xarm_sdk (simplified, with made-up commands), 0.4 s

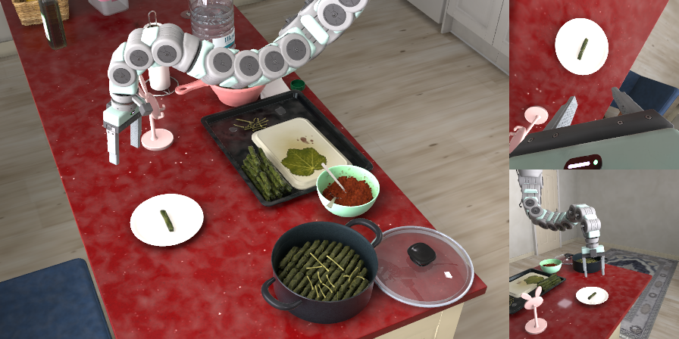R 705 108 219, 12 3 -99, 48 87 9, 79. Base. Camera 375 1473 1335, 0 -75 -66, -100 1 -1
arm.set_servo_cartesian([704.5, 108.1, 218.7, 175.0, 5.1, 150.6])
arm.set_gripper_position(607)
base.move(0.0, 0.0, 0.0)

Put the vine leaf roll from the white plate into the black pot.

arm.set_servo_cartesian([659.7, 136.9, 154.2, 175.8, 2.3, 132.9])
arm.set_gripper_position(410)
